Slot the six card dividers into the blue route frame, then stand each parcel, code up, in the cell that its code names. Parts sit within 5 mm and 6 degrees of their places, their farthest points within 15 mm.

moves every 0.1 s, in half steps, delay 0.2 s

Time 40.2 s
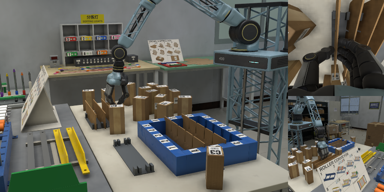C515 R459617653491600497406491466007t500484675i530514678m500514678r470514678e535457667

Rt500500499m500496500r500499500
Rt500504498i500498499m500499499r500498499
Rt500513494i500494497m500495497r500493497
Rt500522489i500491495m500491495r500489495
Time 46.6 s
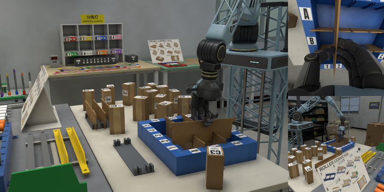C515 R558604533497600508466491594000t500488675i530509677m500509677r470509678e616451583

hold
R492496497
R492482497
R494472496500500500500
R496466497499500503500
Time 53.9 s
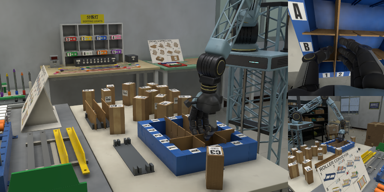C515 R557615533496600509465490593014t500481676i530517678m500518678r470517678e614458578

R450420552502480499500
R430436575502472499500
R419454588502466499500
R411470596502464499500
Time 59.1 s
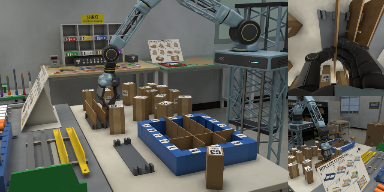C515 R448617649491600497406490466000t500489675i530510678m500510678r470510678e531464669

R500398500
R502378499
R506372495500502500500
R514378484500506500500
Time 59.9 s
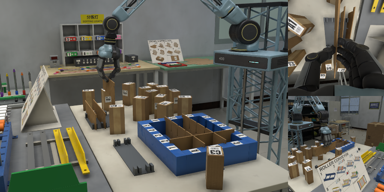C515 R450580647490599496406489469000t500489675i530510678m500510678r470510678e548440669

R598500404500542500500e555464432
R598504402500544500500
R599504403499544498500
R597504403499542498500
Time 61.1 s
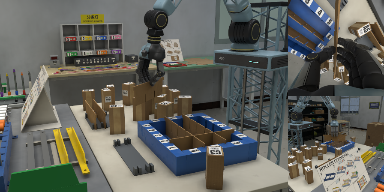C515 R507575590490599503416490553000t500489675i530510678m500510678r470510678e585425629

R594510406500542500500
R595512403498542501500
R594516406498540501500e559518444
R589524413500538500500e555524444
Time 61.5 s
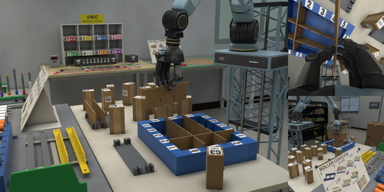C515 R527576571491599505434490575000t500489675i530510678m500510678r470510678e599425616

R578532423500534500500e546530444
R564540437498528501500e536532446
R542548459498520501500e519532457
R521554480500510500500e502532463
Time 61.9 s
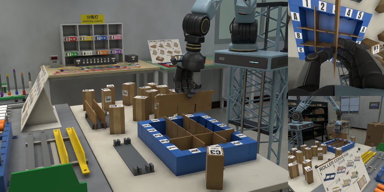C515 R545581553492599507457490590000t500489675i530510678m500510678r470510678e611430604

R507546492500504500500e492526475
R501532497
R501518502
hold
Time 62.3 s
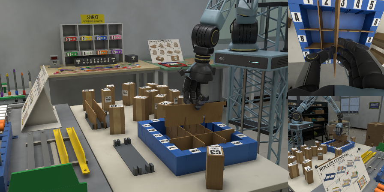C515 R551591547492599508466490594000t500489675i530510678m500510678r470510678e613437596

hold
hold
R500500500
R500506500498500501500
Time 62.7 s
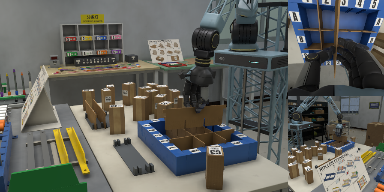C515 R552593547492599508466490594000t500489675i530510678m500510678r470510678e612438595

R500512500
R501518502
R500520500t500521489i500487494m500487494
R500520500
R500516500
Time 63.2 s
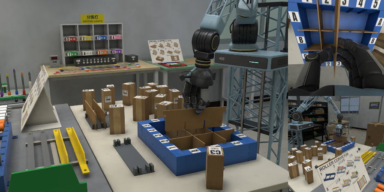C515 R552596547492599507466491594000t500489675i530510678m500510678r470510678e612439595

R504514503
R508510503
R511508504
R509508504
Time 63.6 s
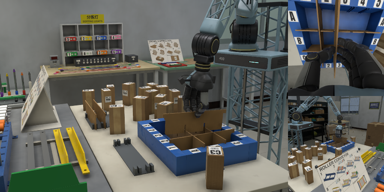C515 R552599547492599507466491594000t500489675i530510678m500510678r470510678e611441593

R504510503501500497500
R499510498502500495500
R495514498503500492500
R495516498503498492500
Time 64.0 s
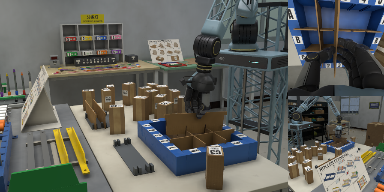C515 R553600548492599507467491594000t500489675i530510678m500510678r470510678e611441593

R493520499
R495520498501500497500
R497514499
hold
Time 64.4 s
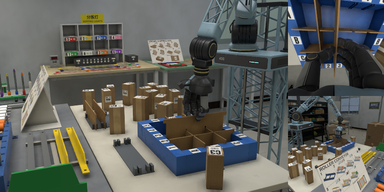C515 R552603547496600508466491593000t500489675i530510678m500510678r470510678e607444592

hold
R500514500
R500528500
R498544501
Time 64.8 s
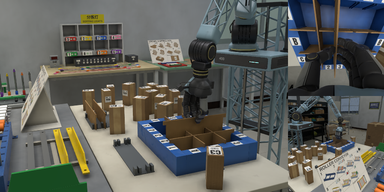C515 R552605547496600509466491594000t500489675i530510678m500510678r470510678e606445591

R497550499
R497546499
R497536499
R498526501i500488495r500487494
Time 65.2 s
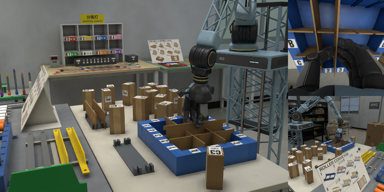C515 R552610547496600509466491594000t500489675i530510677m500510678r470510678e605449588

R498520501
R500512500
hold
hold
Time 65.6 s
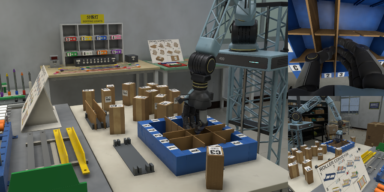C515 R551617547496600509466491593000t500489675i530510678m500510678r470510678e603453585

R500500500
hold
hold
hold
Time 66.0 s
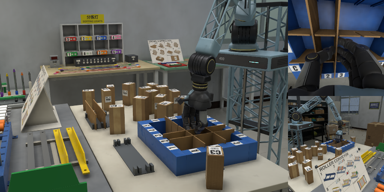C515 R552618547496600509466491593000t500489675i530510678m500510678r470510678e603453585

hold
Rt500511495i500493497m500494497r500494497
Rt500499500i500499500m500499500r500499500
Ri500501500m500501500r500501500
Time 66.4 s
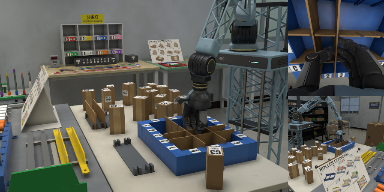C515 R552618547496600509466491594000t500489675i530510678m500510678r470510678e603453585

hold
Rt500500499i500501500m500501500r500501500
Rt500499500i500501500m500501500r500501500
Rt500495500i500505500m500505500r500505500
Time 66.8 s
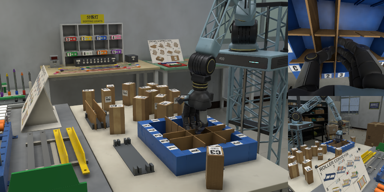C515 R552617547496600509466491594001t500487676i530512678m500512678r470512678e603453585

Rt500493500i500506500m500506500r500506500
Ri500504500m500504500r500504500
Rt500497500i500502500m500502500
hold
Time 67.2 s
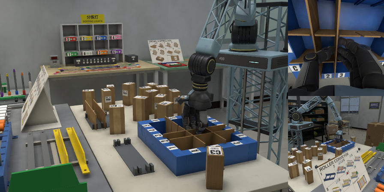C515 R552618547496600509466491594006t500485676i530514678m500514678r470514678e603453585

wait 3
R500486500
R498470501
R497442504500498500500
R491422509500496500500
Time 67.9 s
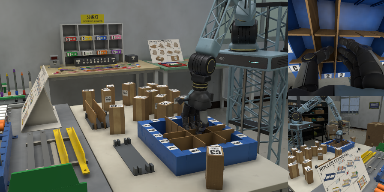C515 R552617547496600509466491594014t500480676i530517678m500517678r470517678e603453586

R475412521500490500500
R455422540502482499500
R428448561502472499500
R407472578502466499500
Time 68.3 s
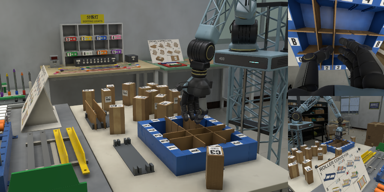C515 R549602549496600508463491592014t500480676i530517678m500517678r470517678e605443593

R397490589500462500500
R394494591499460498500
R395496590500458500500
R394496591500458500500
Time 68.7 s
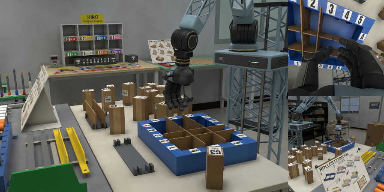C515 R532595563494600507443490581014t500480676i530517678m500517678r470517678e595437604

R395498590500458500500e419500572
R394496591500458500500e419502576
R394496591500460500500e424506576
R394496591500460500500e428510576
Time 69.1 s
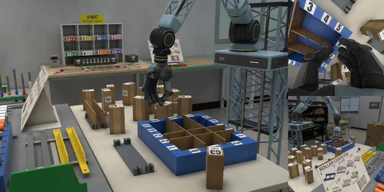C515 R513594580493600506423491563014t500480676i530517678m500517678r470517678e578436617

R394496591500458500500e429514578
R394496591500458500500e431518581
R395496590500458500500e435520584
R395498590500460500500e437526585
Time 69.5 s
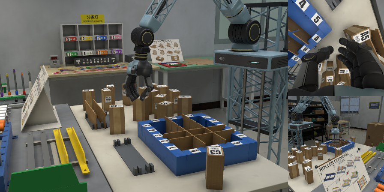C515 R491594598492600503408491538014t500480676i530517678m500517678r470517678e563439633

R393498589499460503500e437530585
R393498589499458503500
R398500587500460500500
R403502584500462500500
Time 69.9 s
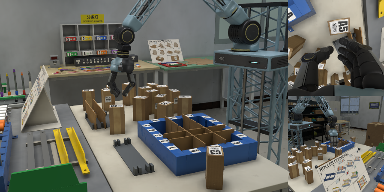C515 R469593617491600501401491509014t500480676i530517678m500517678r470517678e549444650

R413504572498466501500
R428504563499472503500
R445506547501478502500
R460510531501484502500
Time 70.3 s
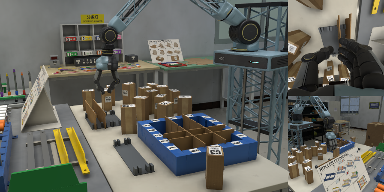C515 R445593636491600498403491478014t500480676i530517678m500517678r470517678e538453666

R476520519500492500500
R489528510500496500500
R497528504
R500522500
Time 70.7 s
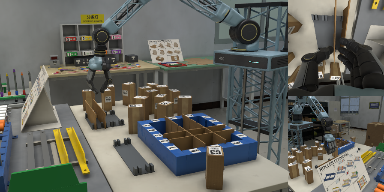C515 R436595644491600497406491467014t500480676i530517678m500517678r470517678e533460672

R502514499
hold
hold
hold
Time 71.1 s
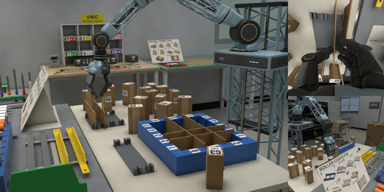C515 R436600644491600497406491466014t500480676i530517678m500517678r470517678e531463672

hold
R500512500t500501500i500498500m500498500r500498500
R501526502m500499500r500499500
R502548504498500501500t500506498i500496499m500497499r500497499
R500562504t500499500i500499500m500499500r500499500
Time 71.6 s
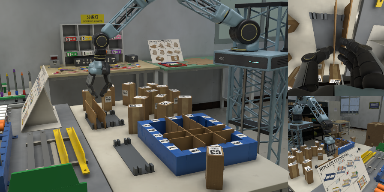C515 R436601644491600497406491466013t500480676i530517678m500517678r470517678e531463672

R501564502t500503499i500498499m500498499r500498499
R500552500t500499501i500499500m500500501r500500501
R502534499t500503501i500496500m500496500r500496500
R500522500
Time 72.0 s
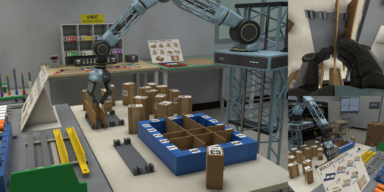C515 R436612645491600496406490466009t500483675i530515678m500515678r470515678e528469672

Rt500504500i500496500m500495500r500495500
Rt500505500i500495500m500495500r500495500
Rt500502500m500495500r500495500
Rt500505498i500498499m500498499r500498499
